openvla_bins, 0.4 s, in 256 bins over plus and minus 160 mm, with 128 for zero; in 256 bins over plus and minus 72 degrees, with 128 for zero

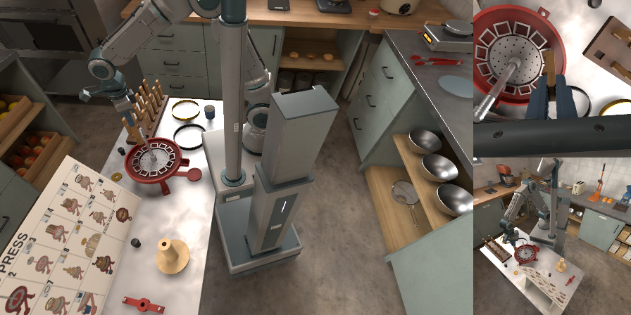R -378 -129 845, -2 60 80, -54 -67 50, 8. Base. Camera 840, 1 -61 -80

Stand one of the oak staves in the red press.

149 178 82 127 168 181 1 128 128 128
